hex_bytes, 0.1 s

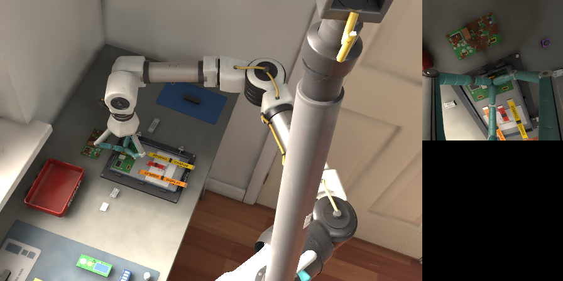R -114 1255 768, -1 100 0, 94 0 34, 3, tips 0 -8 167, 7 4 167, -7 4 167. Camera 2037, 10 83 55, 99 -11 0

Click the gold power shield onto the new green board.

7FB80481C800800800F9B800800800800800800800800800
